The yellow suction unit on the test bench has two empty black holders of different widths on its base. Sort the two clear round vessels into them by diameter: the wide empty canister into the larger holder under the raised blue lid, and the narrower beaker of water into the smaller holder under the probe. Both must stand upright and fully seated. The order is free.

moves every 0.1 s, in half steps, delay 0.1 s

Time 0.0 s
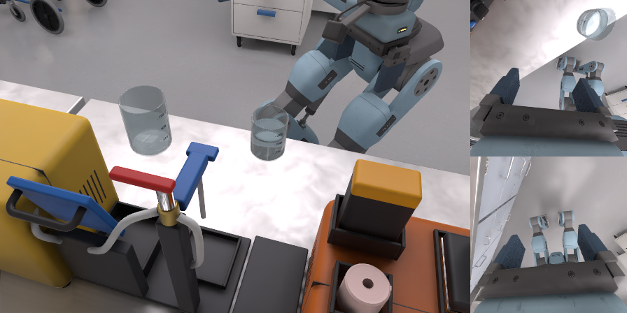C547 R487600480500600500454500589094e457567574 L550590376500600500454500589094e649531371

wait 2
L504502496499498501500
L508506488496496502500
L513512482494496503500e516508501
L519518477490494505500e526512502
L523522472489492506500e531518501
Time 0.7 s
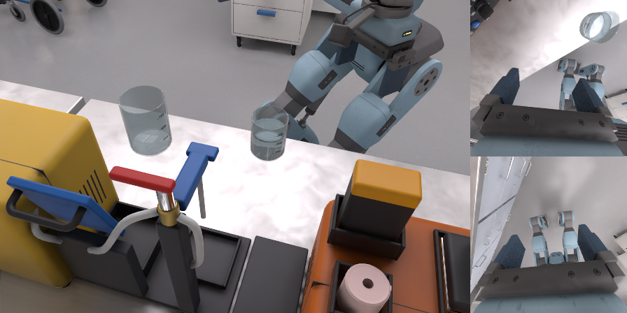C547 R487600480500600500454500589094e457567574 L552591374499600497452502588094e652532371

L526526469488492508500e535524500
L527530468486490509500e540528501
L528534469486490509500e540534501
L526538472485492511500e541542500
L522544476484494512500e540546498
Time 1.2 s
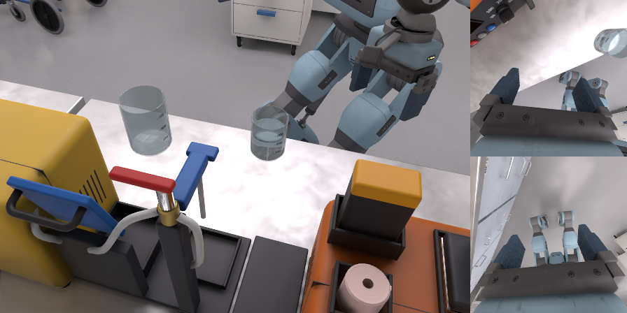C547 R487600480500600500454500589094e457567574 L560600365491598483444508582094e664542371

L516546482484496515500e537552498
L508546491485498516500e532556497
L499546501487500518500e524562495
L489546512488502519500e517564494
L481542521487504520500e510564493
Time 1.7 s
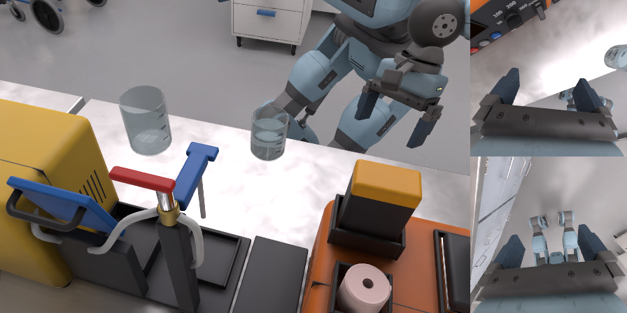C547 R487600480500600500454500589094e457567574 L562612362478593471440511580094e672555371

L470538530488508522500e501566490
L461530540490512523500e494562489
L457524547491514524500e488556489
L454518556491516524500e485552489
L453510560491516524500e480552490
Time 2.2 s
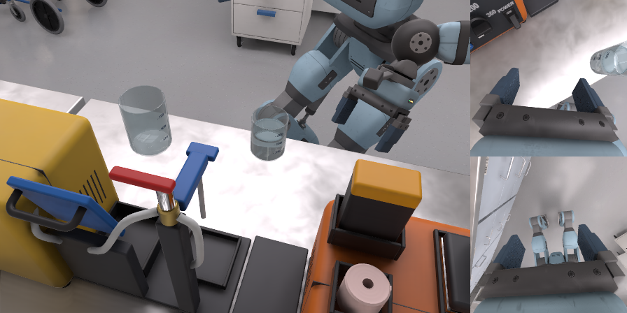C547 R487600480500600500454500589094e457567574 L552622373453581464447506584094e670575367

Re501500501 L453504563494516524500e475546488
L456498563495518523500e473536488
L460494561495518520500e470526489
L466492558497516519500
L471490552495516517500
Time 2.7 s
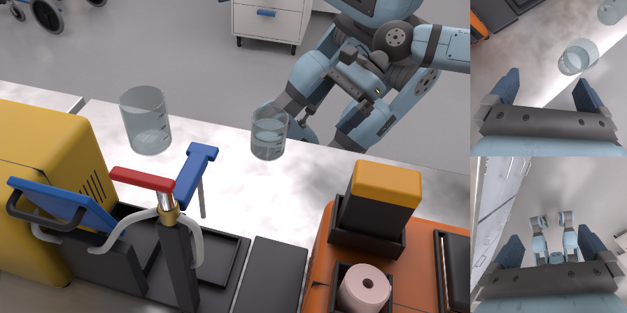C547 R487600480500600500454500589094e457567574 L541622388434568468459502591094e664584365

L477492546496514513500e477516493
L482492538499510510500e483508492
L487494526500508508500e486506498
L494498516499506504500e493504499
L497498506499502501500
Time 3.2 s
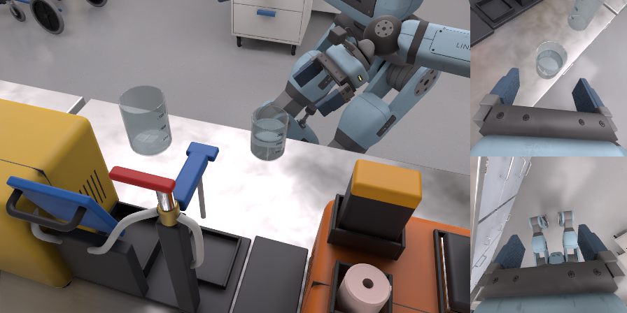C547 R487600480500600500454500589094e457567574 L535620400422558476470500595094e658588363

hold
L500500500
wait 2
L496506499
L491512498
L481524494
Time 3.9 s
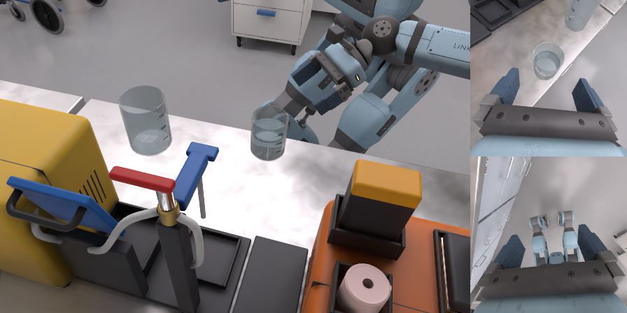C547 R487600480500600500454500589094e457567574 L534620401422558476470500595094e657589363

L471536490
L463544487
L458546486
L457542488
L460536488
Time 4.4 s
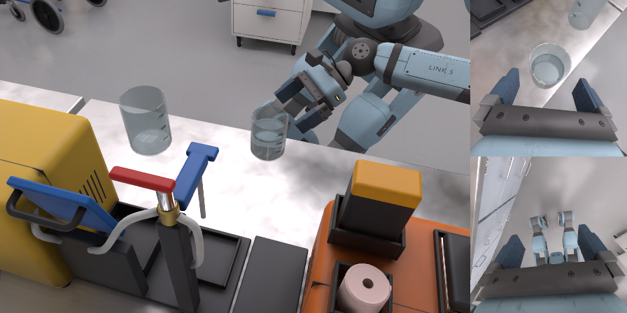C547 R487600480500600500454500589094e457567574 L523632397422558476470500596094e648599362

L464528489
L468522490
L477518493
L483514495e484506499
L490508496
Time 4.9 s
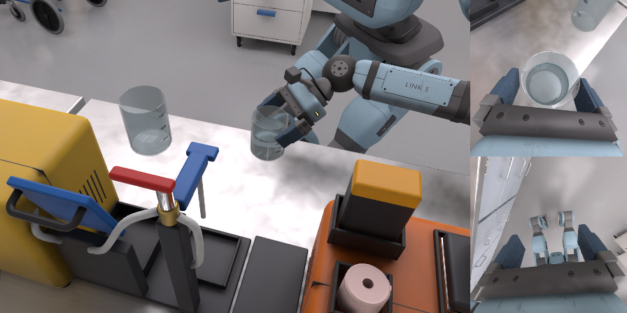C547 R487600480500600500454500589094e457567574 L516638395422558476470500595094e642605362

hold
hold
L500498500500500500476
hold
hold
hold
